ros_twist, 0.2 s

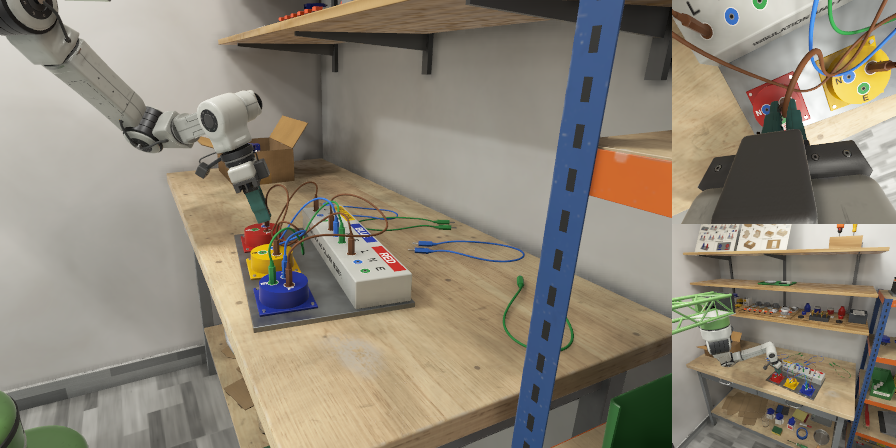R 747 -100 81, 30 -7 -95, -22 -98 0, 11. Base. Camera 647 -1038 387, 26 91 -33, 96 -27 -1

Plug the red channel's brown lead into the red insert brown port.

twist: {linear: {x: -0.004, y: 0.002, z: -0.016}, angular: {x: 0.00, y: 0.00, z: 0.00}}
gripper: {position: 0.000}
cmd_vel: {linear: {x: 0.000, y: 0.000}, angular: {z: 0.00}}
